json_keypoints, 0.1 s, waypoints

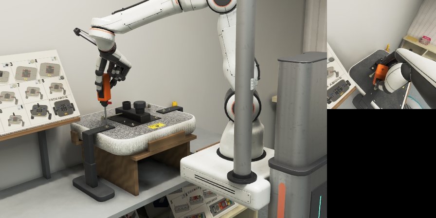R 585 206 433, 37 12 -92, 34 -94 2, 35, tips 19 38 176, 34 93 178, 9 95 178, -14 61 79, -31 59 72. Base. Camera -692 1026 748, 72 -64 -27, -67 -74 -3
{"arm": {"points": [540.6, 192.4, 543.5, 575.5, 232.4, 432.3, 594.3, 180.4, 433.3], "thumb": [19.0, 37.5, 176.3], "index": [34.0, 93.2, 177.8], "middle": [9.4, 95.1, 177.6], "ring": [-14.1, 60.6, 79.1], "little": [-31.1, 59.3, 72.2]}, "base": [0.0, 0.0, 0.000]}

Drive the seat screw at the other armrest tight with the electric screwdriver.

{"arm": {"points": [540.5, 191.9, 543.4, 577.8, 224.8, 432.4, 591.4, 186.6, 433.0], "thumb": [25.5, 77.8, 162.8], "index": [30.7, 73.4, 171.9], "middle": [8.1, 76.7, 170.7], "ring": [-14.7, 60.4, 79.2], "little": [-30.5, 59.2, 72.3]}, "base": [0.3, 0.0, 0.000]}
